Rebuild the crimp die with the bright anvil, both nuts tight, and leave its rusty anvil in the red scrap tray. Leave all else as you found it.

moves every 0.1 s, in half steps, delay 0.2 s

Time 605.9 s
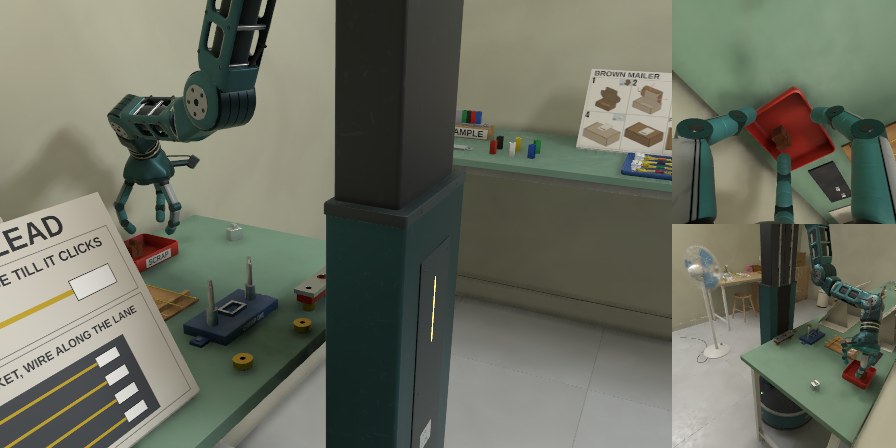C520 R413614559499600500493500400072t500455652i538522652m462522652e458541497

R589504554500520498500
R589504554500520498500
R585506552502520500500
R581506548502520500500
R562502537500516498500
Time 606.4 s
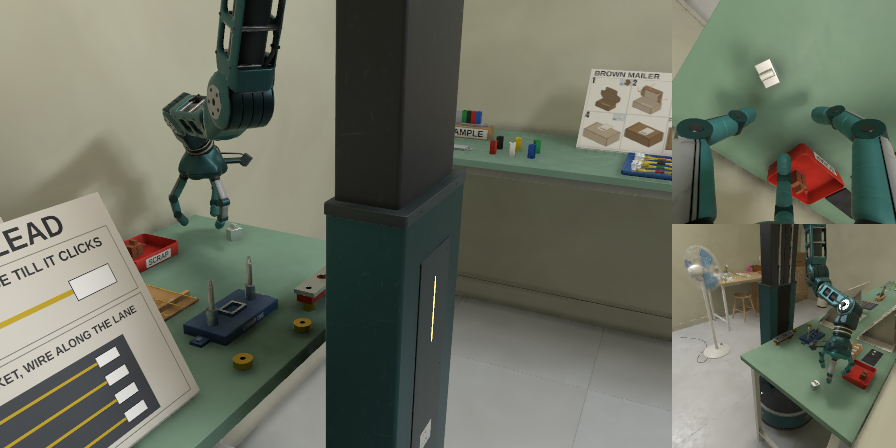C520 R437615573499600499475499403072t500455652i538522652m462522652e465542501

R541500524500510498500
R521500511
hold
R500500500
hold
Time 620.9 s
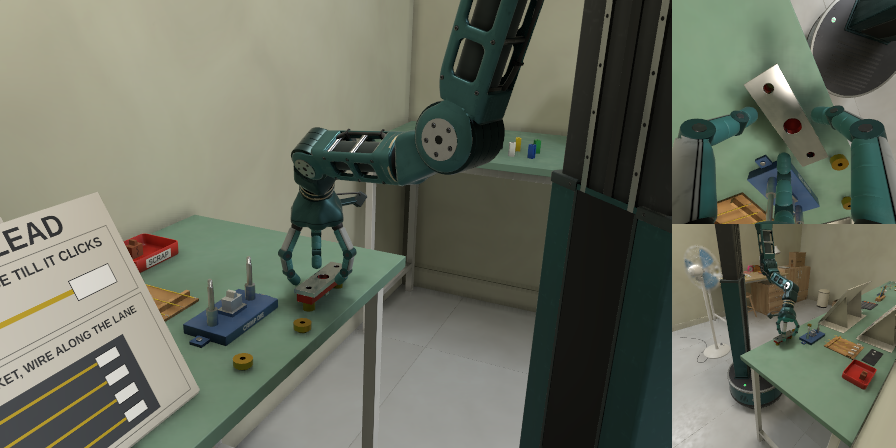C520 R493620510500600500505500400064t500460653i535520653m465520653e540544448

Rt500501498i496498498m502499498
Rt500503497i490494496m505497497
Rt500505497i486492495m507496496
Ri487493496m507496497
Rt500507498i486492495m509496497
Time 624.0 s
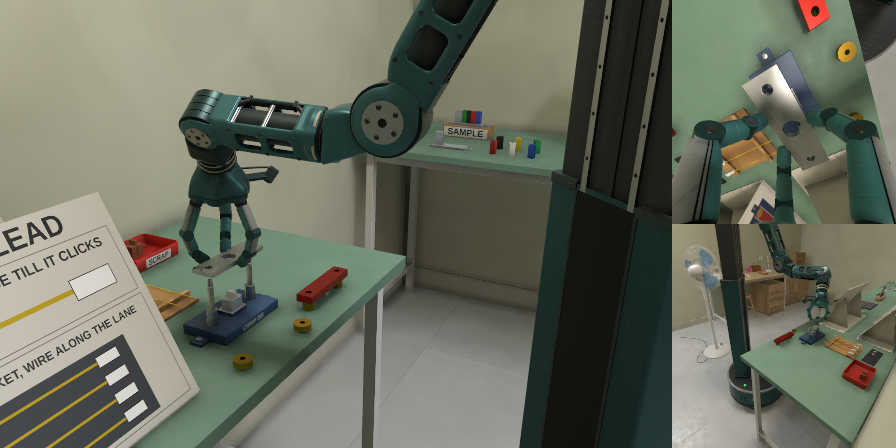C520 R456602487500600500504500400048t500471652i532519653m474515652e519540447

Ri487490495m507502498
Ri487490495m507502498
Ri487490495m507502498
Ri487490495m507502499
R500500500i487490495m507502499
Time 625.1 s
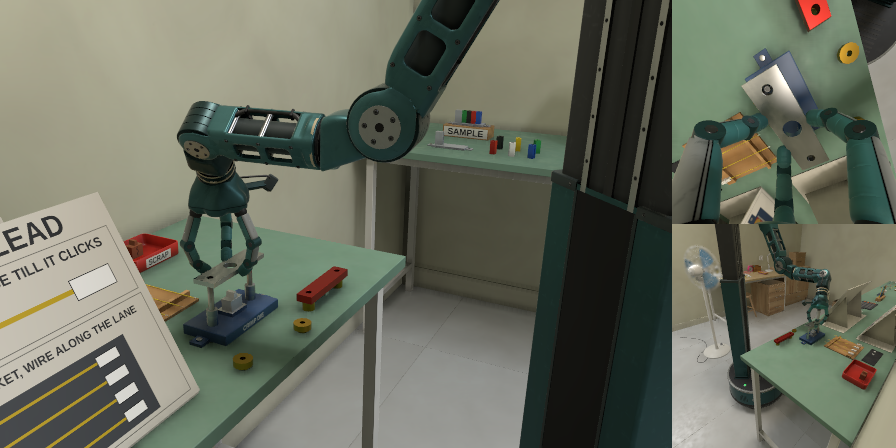C520 R456607487502600501504501400048t500471652i532518653m474515652e517540447

R502534500i487489495m507502499
R502530500i487489495m507502499
R500524500i487489495m507502499
R500516500i487489495m507502499
R500506500i487489495m507502498
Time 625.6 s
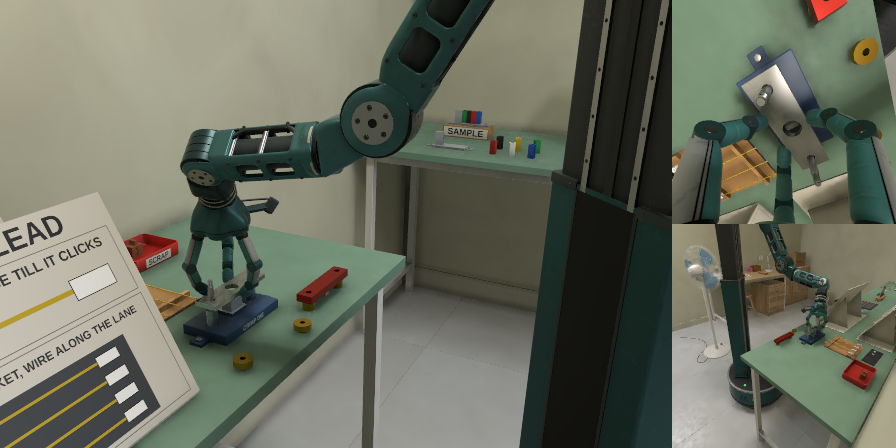C520 R456616487502600501504501400048t500471652i532518653m474515652e515539448

Ri487489495m507502498
Ri487489495m507502498
Ri487489495m507502499
R500500500t500503499i491492497m505501499
Rt500501500i497498499m501500500
Rt500499500i501500500m499500500
Rt500498500m499501500
Rt500498500i501501500m498501500
Rt500497500i501501500m497502500
R502496498t500492500i505503500m493504500
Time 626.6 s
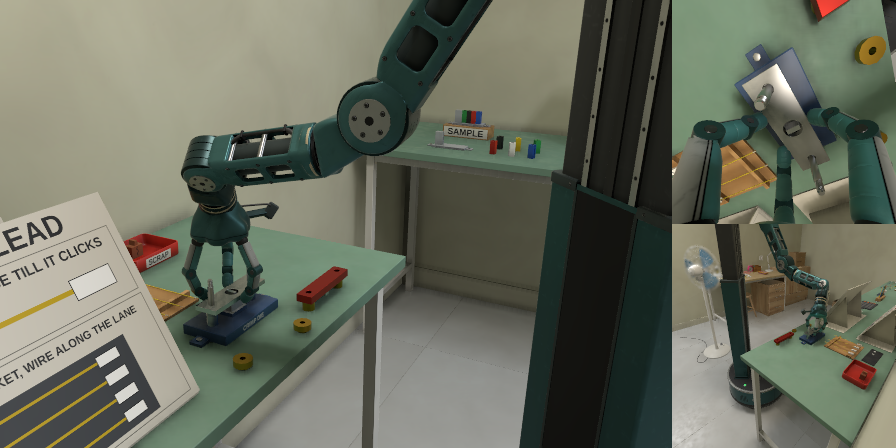C520 R456617487502600501504501400052t500469652i534520653m473516652e514538449

R502482498t500486500i509505499m488507500
R500464500t500487501i508505500m489506501
R500436500i504502500
R502416502i499500500
R508418504t500499500
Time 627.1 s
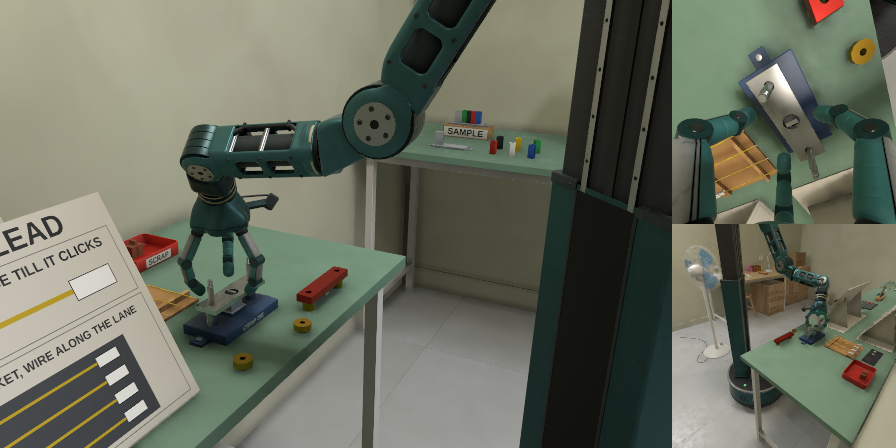C520 R456609487501600501504501400077t500454653i542524653m461523653e517540448

R517434511i499499500
R537462522
R556490533498500498500
R572516544
R579532550498502498500
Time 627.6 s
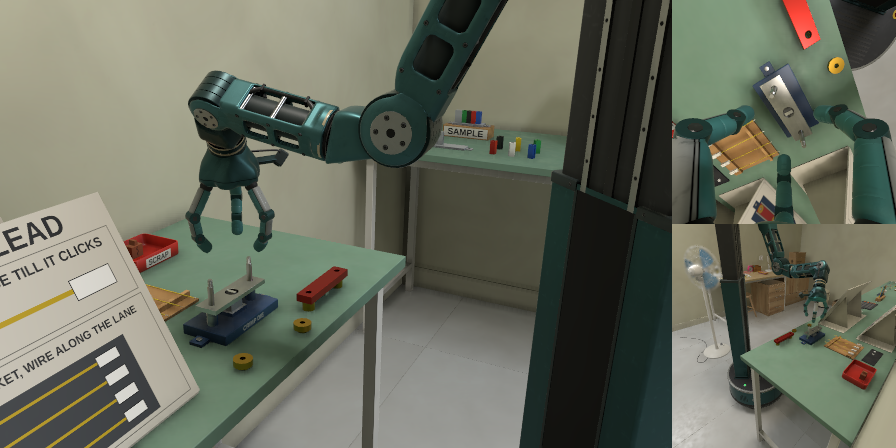C520 R464595492502600500504500400077t500453653i541524653m460523653e524543448

R583540550
R581540548498500498500
R578540546
R570538542
R554542531
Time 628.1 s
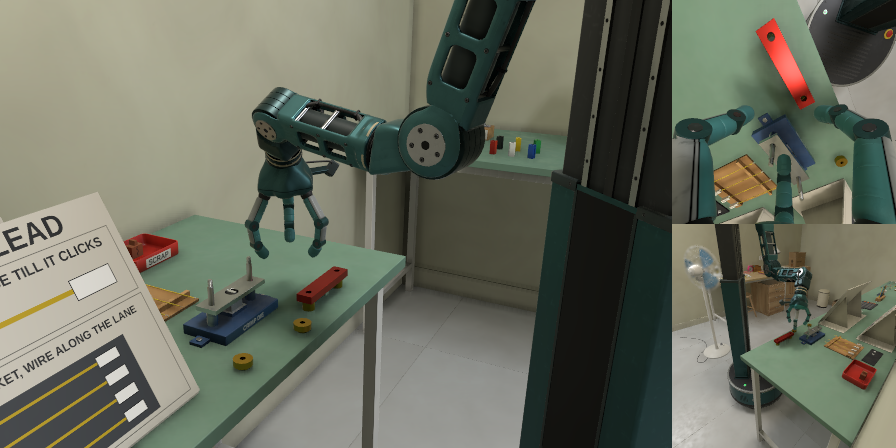C520 R485605505503600498503498400077t500453653i541524653m460523653e536546448

R533544520500502498500
R514542509
R504534504
R500518500
hold
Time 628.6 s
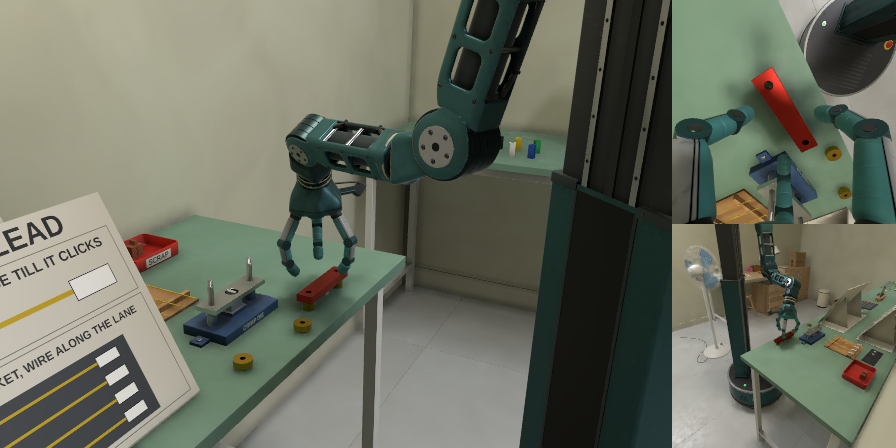C520 R494616510504600497503497400077t500453653i541524653m460523653e539547449

hold
hold
R500512500500498500500t500504500i497498500m503498500
R498526500t500509500i492495500m508495500
R498532500t500512500i489494500m511494500
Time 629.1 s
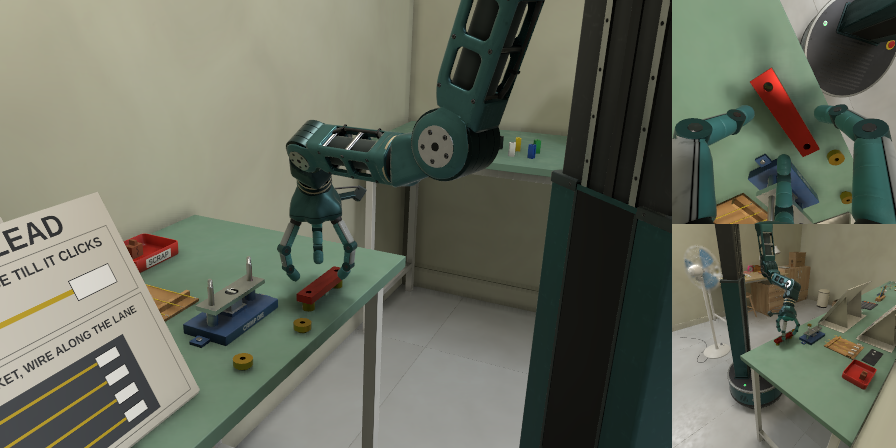C520 R494618510504600498503498400077t500454653i541523653m460523653e539546449

R498528500500500502500t500513500i489494500m511494500
R500516498t500513500i489494500m511494500
Rt500513500i489494500m511494500
Rt500513500i500500499m511493500
R500500500t500501499i497498499m502499499
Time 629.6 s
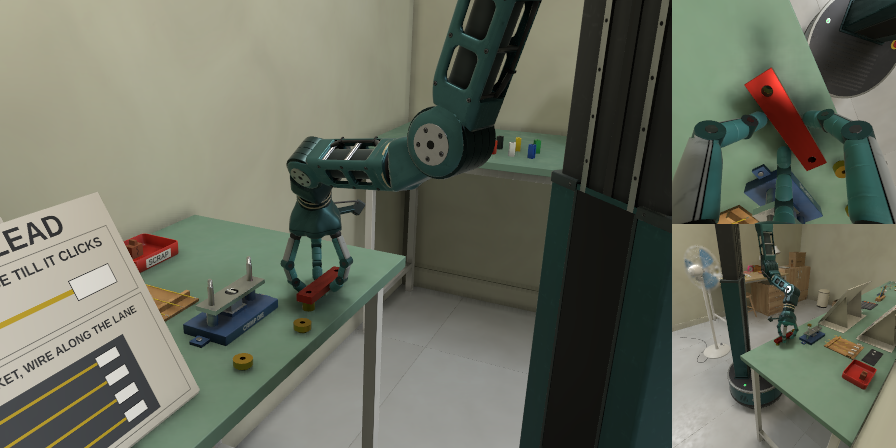C520 R493623509503600498503497400042t500473653i527516653m475514653e538546450

Rt500502497i492495496m504498497
Ri487493495m503499496
Rt500505498i487492495m506497497
Ri488493496m506498498
Rm506498499
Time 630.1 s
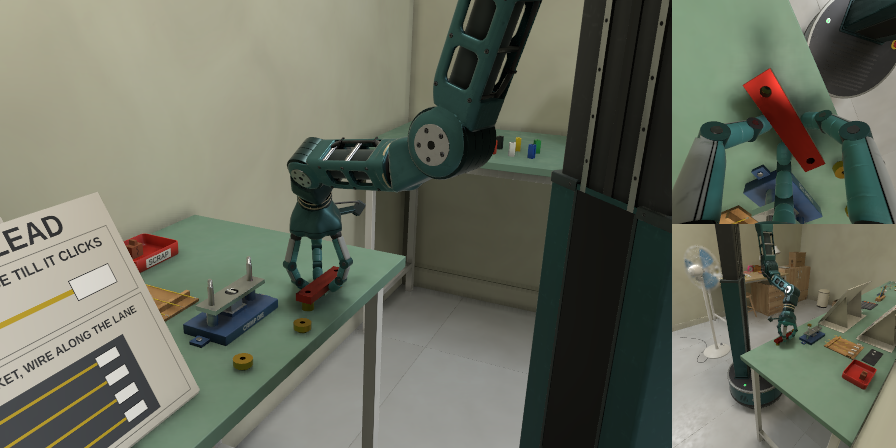C520 R493623509503600498503498400036t500476651i526515652m479512651e538546450

R500496500m506498499
R500482500m506498498
R496462498m506499498
R477440487m506499498
R459426474m506499498
R438428463t500505498i487492495m507498497
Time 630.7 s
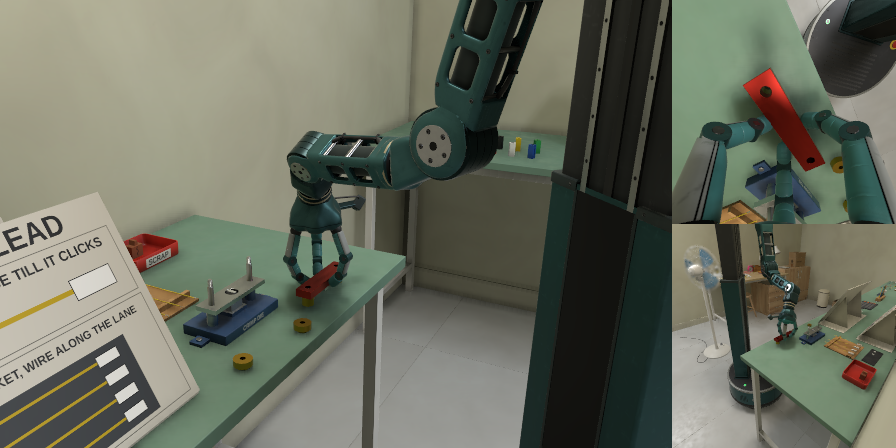C520 R492618509503600498503498400035t500477651i527515653m480512652e539547448

R422436456t500506498i485491495m509498497
R415442450m509498497
R415444448i486491495m509498497
R417444450i486491494m508499497
R421448452i486491494m508499497
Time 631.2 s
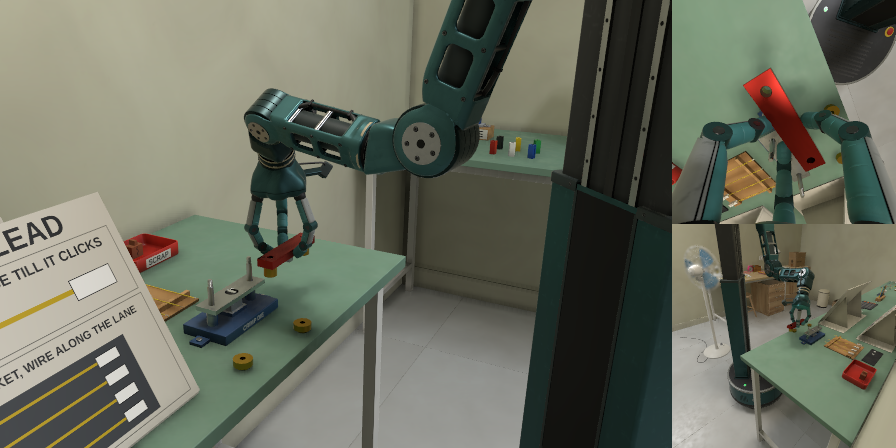C520 R474601498503600498503498400034t500478651i527515653m481511651e528544448

R436470461t501505498i485491494m508500497
R453492472t501505498m508500497
R473514483i485491494m508500498
R488524493i485491494m507501498
R498520498500498500500t501504499i485490494m507501498
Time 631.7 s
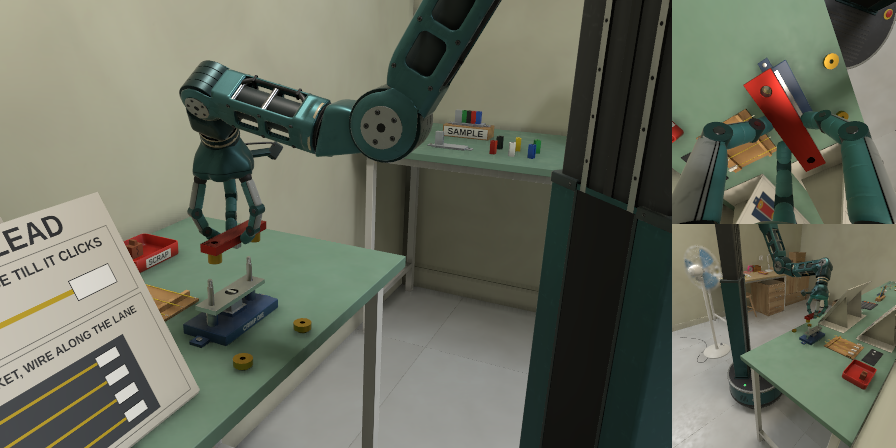C520 R456593488503600498503498400033t500478651i527515653m481511651e517539448

Rt501504499i485490494m507501498
Rt501504499i485490494m507501498
Rt501505498i485490494m507501498
R500500500t501505498i485490494m508502498
R502508500t501504498i485490494m508502498
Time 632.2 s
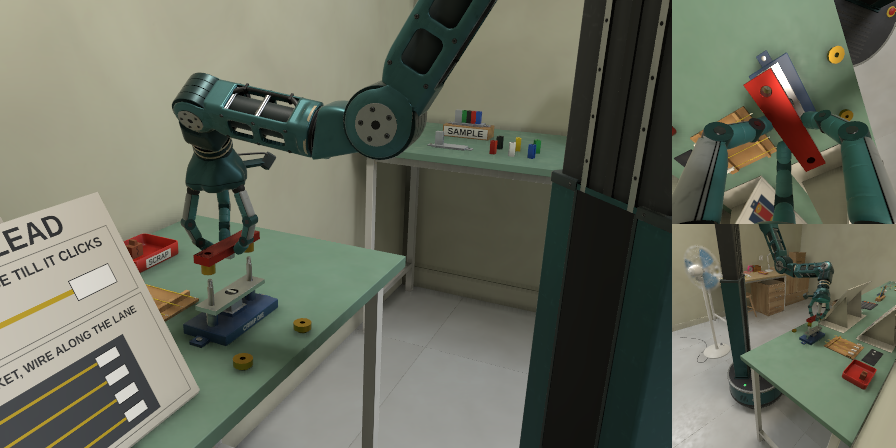C520 R456596487504600498504498400034t500478652i527515653m481511651e517539448

R502520500i485490494m508502498
R504530498i485490494m508502498
R502536500i485490494m508502498
R500540500i485490494m507502498
R500538500t501504499i485490494m507502498
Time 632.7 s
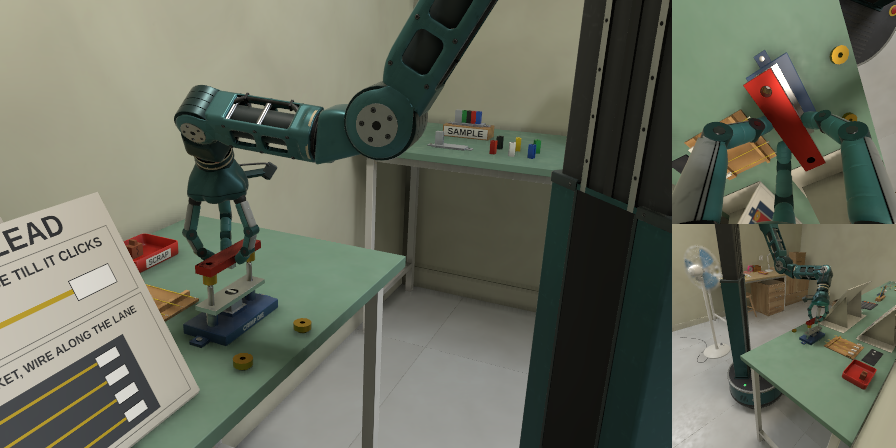C520 R456603487504600498504498400034t500478651i527515653m481511651e517539448

R500530500t501504499i485490494m507502498
R500520500t501504498i485490493m507502498
R500508500t501505498i485490493m507502498
Rt501504498i485489493m507502498
Ri485489494m507502498
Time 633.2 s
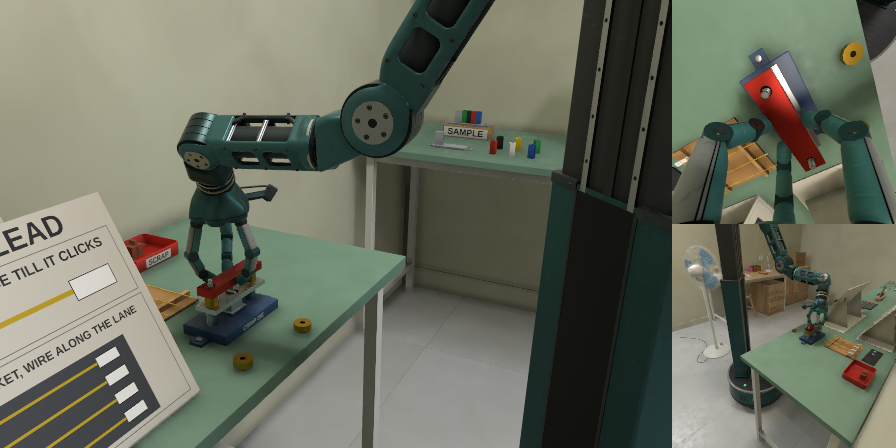C520 R456610487504600498504498400033t500478651i526515653m481511651e516539449

Rt501504498i485489493m507502498
R500500500t501503499i489492496m505501499
Rt500501500i496497499m502500500
Rt500499500i501500500m499500500
Rt500499500m499501500
Rt500498500i501501500m498501500
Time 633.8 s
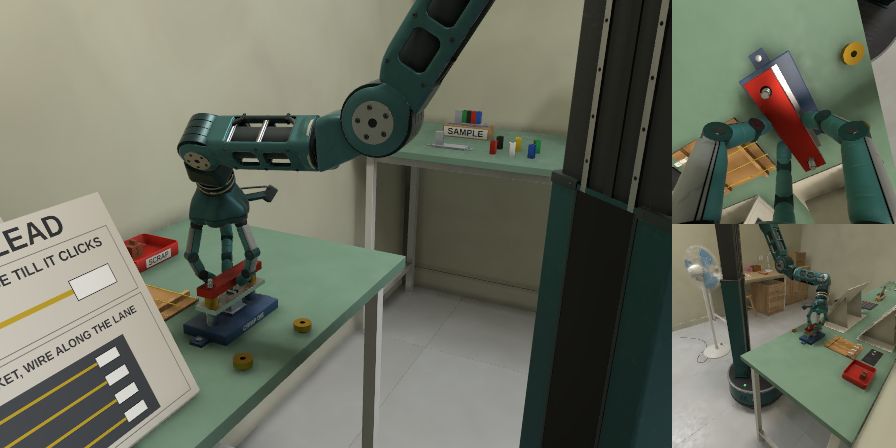C520 R456610487503600498504498400035t500477652i527516653m480511652e516539449

Rt500497500i501501500m497502500
R500496498t500492500i504502499m493504500
R500484498t500486500i508505499m487507500
R502468500i506504499m490506500
R508452498498496500500t500493501i503501500m493504501
